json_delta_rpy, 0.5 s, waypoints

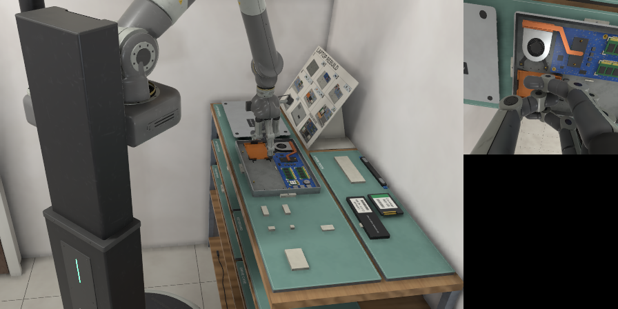R 565 -110 75, 7 0 -100, -66 -75 -5, 42, tips 0 19 154, 30 -17 149, 0 84 178, -30 -18 149. Base. Camera -670 -773 837, 72 46 -51, 56 -83 5

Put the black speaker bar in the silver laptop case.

{"arm": {"position": {"x": 33.3, "y": -69.2, "z": 15.5}, "rotation": {"roll": -13.1, "pitch": -5.7, "yaw": 30.1}, "thumb": {"thumb_x": 0.0, "thumb_y": -1.0, "thumb_z": -0.8}, "index": {"index_x": 0.0, "index_y": -0.7, "index_z": -0.7}, "middle": {"middle_x": 0.0, "middle_y": -0.5, "middle_z": 0.1}, "ring": {"ring_x": 0.0, "ring_y": -0.7, "ring_z": -1.8}}}
